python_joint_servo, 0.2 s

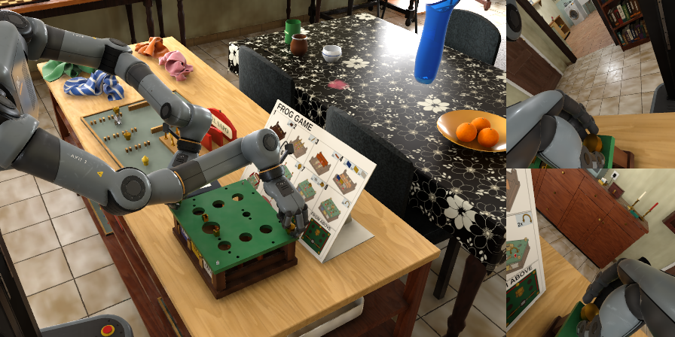R joints 44 16 -34 55 1 -92 99, 686 -243 132, -1 0 -100, 35 -94 -1, 24, tips 16 27 123, 25 66 124, 6 68 124, -14 43 56. L joints 57 33 -70 97 97 -67 -65, 430 -52 133, 0 0 -100, 63 78 0, 24, tips 16 -27 124, 25 -67 125, 6 -67 125, -14 -43 56. Torso joints 768. Base. Camera 326 -1125 983, 23 78 -58, 96 -29 -1
right.servo_j([0.774, 0.274, -0.596, 0.962, 0.021, -1.610, 1.720])
right.gripper.move(0.024)
right.move_thumb(0.016, 0.027, 0.123)
right.move_index(0.025, 0.066, 0.124)
right.move_middle(0.006, 0.068, 0.124)
right.move_ring(-0.014, 0.043, 0.056)
left.servo_j([0.990, 0.581, -1.230, 1.695, 1.692, -1.161, -1.129])
left.gripper.move(0.024)
left.move_thumb(0.016, -0.027, 0.124)
left.move_index(0.025, -0.067, 0.125)
left.move_middle(0.006, -0.067, 0.125)
left.move_ring(-0.014, -0.043, 0.056)
torso.move(0.768)
base.move(0.000, 0.000, 0.000)

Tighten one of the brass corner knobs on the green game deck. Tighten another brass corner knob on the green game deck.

right.servo_j([0.651, 0.400, -0.621, 1.200, 0.063, -1.443, 1.429])
right.gripper.move(0.032)
right.move_thumb(0.016, 0.023, 0.123)
right.move_index(0.025, 0.070, 0.124)
right.move_middle(0.006, 0.072, 0.124)
right.move_ring(-0.014, 0.041, 0.062)
left.servo_j([0.914, 0.690, -1.256, 1.869, 1.454, -0.934, -0.680])
left.gripper.move(0.032)
left.move_thumb(0.016, -0.023, 0.123)
left.move_index(0.026, -0.072, 0.125)
left.move_middle(0.006, -0.071, 0.125)
left.move_ring(-0.014, -0.041, 0.062)
torso.move(0.769)
